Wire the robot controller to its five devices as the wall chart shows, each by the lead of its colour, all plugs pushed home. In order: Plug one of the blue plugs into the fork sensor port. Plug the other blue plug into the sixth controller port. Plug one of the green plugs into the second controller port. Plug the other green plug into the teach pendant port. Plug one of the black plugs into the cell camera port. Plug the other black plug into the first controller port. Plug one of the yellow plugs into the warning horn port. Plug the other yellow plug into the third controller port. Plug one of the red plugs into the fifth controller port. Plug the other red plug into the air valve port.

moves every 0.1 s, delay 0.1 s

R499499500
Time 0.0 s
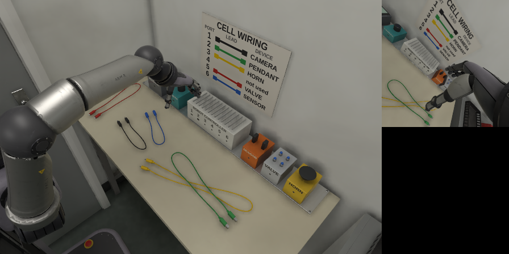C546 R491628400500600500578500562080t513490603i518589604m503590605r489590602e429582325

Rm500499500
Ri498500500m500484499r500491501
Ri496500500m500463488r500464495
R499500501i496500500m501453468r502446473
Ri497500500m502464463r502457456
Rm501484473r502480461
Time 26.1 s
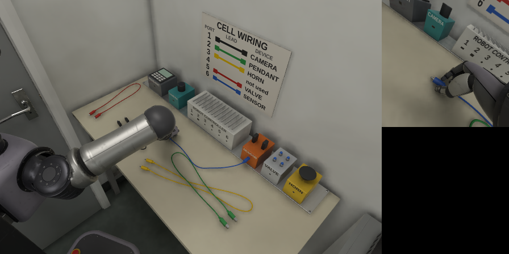C546 R472723447476594525572500570005t513527605i513553606m505536562r492534555e477626373

Rt499503499i500496499
R500501500t500511496i502490496m500500499
Rt501519492i503482492m500500497r500500498
Rt502526488i504477489
Rt502525489m500500497r500500497
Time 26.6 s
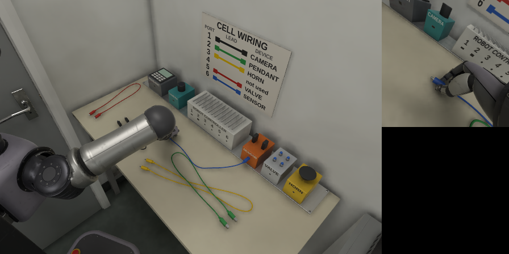C546 R472723447476594524572500570001t514529605i513550605m506536561r492534554e477626373

Ri505477489m500500497
Rr500500498
Rm500500497r500500498
hold
Rm500500497r500500498
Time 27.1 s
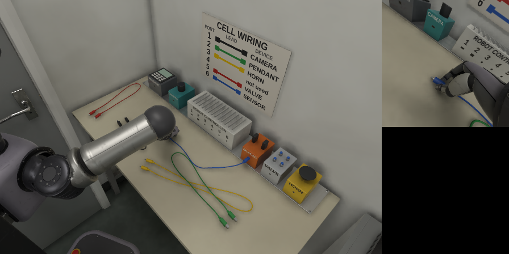C546 R472723447476594525572500570001t514530604i513550605m506537555r492534550e477626373

hold
R499499500m500500498r500501498
R499493500
R500484499
R503471496500504500500t501517493i503483493m500501499r500501499
R508462492500508500500t501511496i502489496e497470486
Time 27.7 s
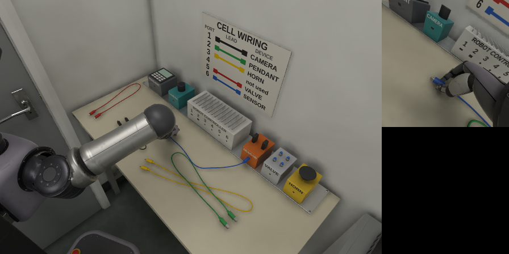C546 R473719447476594525573500569001t513529604i513550605m506537553r492535548e476622372

R515462485500517500500r500501499e497469483
R522469479500525500500
R526479475500531500500t501514495i502486495
R528486474500534499500t502517494i503483493
R528491474499534499500t502519493i503481492
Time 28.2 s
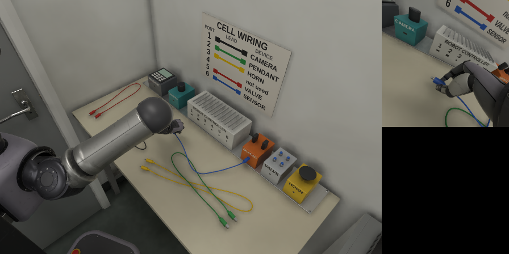C546 R482707439486594532592500540002t513529604i513550605m506538553r491536547e475612365

R529495475499534499500t502521492i504479491
R529497475500534500500t503523491i505477490
R529499475500534500500t503524490i505476489
R529500475500534500500
R529501476499534499500t502517494i503482493
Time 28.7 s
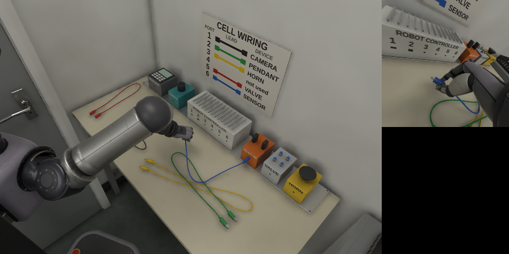C546 R497706427505594534599500486001t513530604i513550605m506538553r491536547e475611364

R530501477499534499500t502519492i504480491
R531502478499533499500t502517494i503483493
R532504479500533500500t502515495i503485494
R532506481500533500500t501511496i502488496
R533509486500530500500
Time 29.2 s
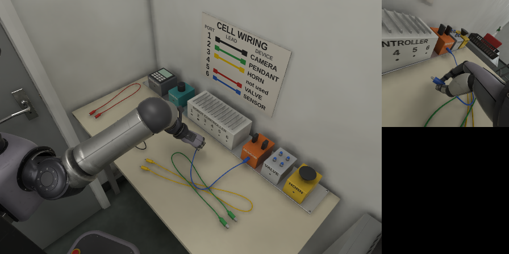C546 R511708418520594528580500440002t513529605i513550606m506538553r491536547e476614366

R531511491500526500500t501512496
R528513498500517499500t501515495i502486495
R522513503500510499500t502517494i503484494
R515510506t502519493i503482492
R508506505t502521492i504479491
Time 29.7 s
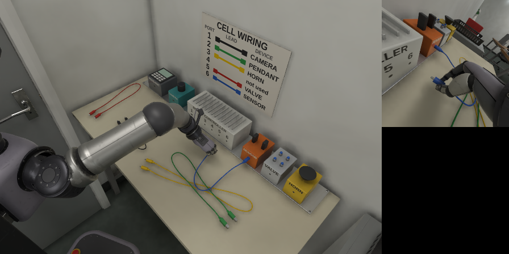C546 R522713417526594523566500425002t513529604i513550605m506538553r491536547e476623372

R503503503500500500500t501514495i502486495
Rt501512496i502489496
hold
R499499500
Ri502488496
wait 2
R503498504
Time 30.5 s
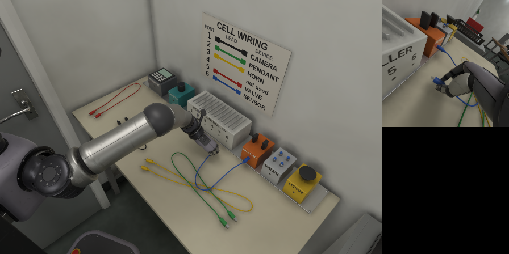C546 R523714418526594523566500425002t513529605i513550606m506538553r491536547e476624373

R508498508500501500500
R512497513
R515497516500502500500
R514498515
R512498512
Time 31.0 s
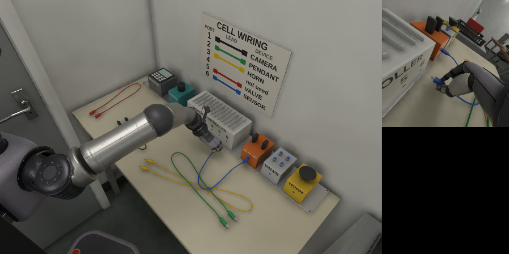C546 R528714424526594522565500424002t513529605i513550606m506538553r491536547e475628377

R508498509
R506498506
R504498505
R503498504t501511497
R503499503
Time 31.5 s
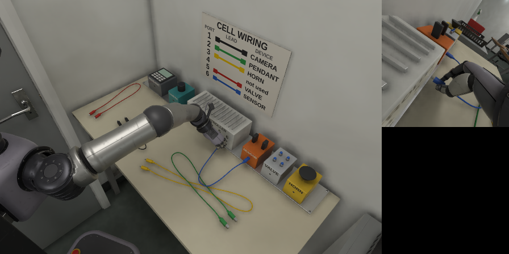C546 R531714426526594522565500424002t513529605i513550606m506538553r491536547e474631379

R503499503
R504499503
R504498504
R503499503
Rt503514495i502486495
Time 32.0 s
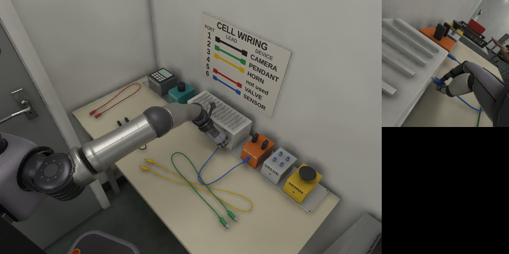C546 R533713427526594522565500424002t512529605i513550606m506538553r491536547e474633380

Rt504517494i503483494
R500499502t505519492i504481492
Rt505521492i504479491
Rt505522491i504476489
Rt505524489i503473486
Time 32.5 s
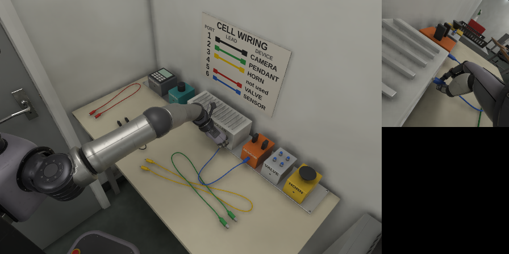C546 R533714428526594522565500424001t512530604i513550606m506538553r491536547e474634380

R500499503t506528486i506471484
R501499504t506529486i506470484
R502498506t506529485
R503498507
R503499508t507529485
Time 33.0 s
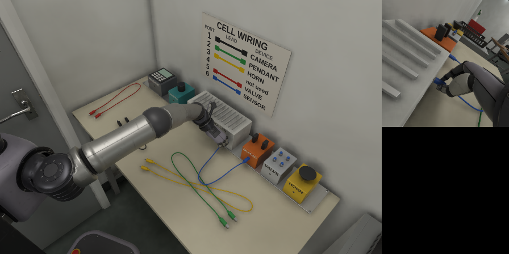C546 R533713428526594521565500424000t511531604i513551606m506538553r491536547e473635381

R504499508
R504499509
R503499508
R502499508
R503499508t508527486
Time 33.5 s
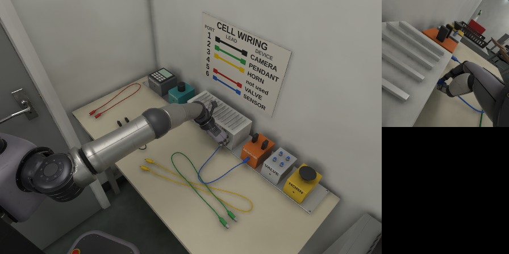C546 R534714429526594521564500423000t511531604i513551606m506538553r491536547e472637382

hold
Rt505528485
hold
hold
hold
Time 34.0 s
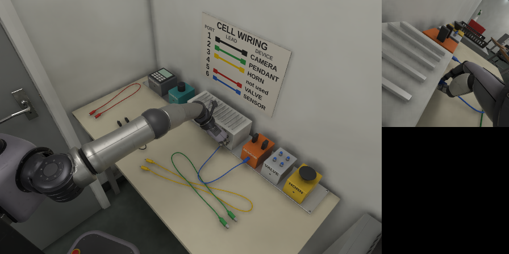C546 R534714430526594521564500423000t509532603i513552606m506538553r491536547e472637383

R500499504
R498499502
R497499500
R496499499t505521491i505475489
R496499499t501508498i501491498
Rt499499500i500501500
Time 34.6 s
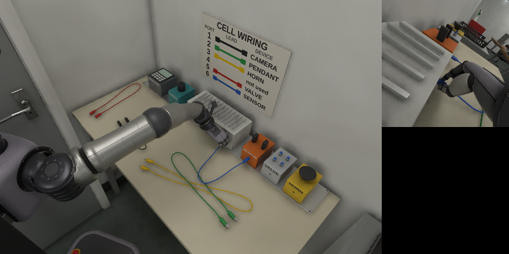C546 R534714429526594522565500424000t511532604i513552606m506538553r491536547e473635382

Rt499498500i500502500
Rt499497499i500502499
Rt499496499i500503499
Rt501493500i500504499m500499504r500499504
Rt501494501i500503499m500500505r500498505
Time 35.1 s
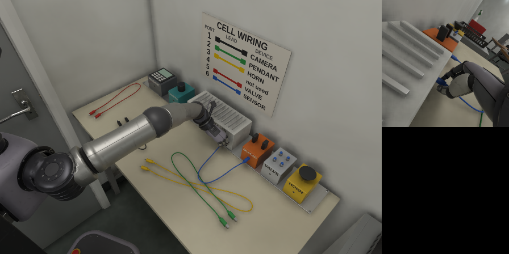C546 R533714429526594522565500424008t510527603i513557606m506537554r492536548e473635381

Rt502495501i500500499m500500506r500498506
Ri500498500m500500505r500499504
Rm500500502r500500503
Rm499500502r500500502
Rm499500502
